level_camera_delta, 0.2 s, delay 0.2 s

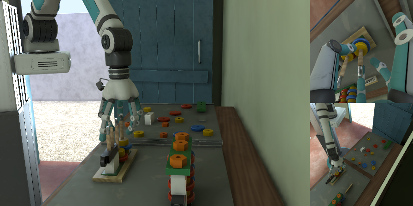R -104 255 821, 0 100 0, 99 0 -15, 43, tips 0 -30 146, 91 -30 143, 17 23 146, -18 23 147, -92 -30 143. Base. Camera 358, -1 22 98, 100 3 0

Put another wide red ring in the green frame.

R509430530500501500534t500483500i520493487m510515500r490515500l480493486 B500500500
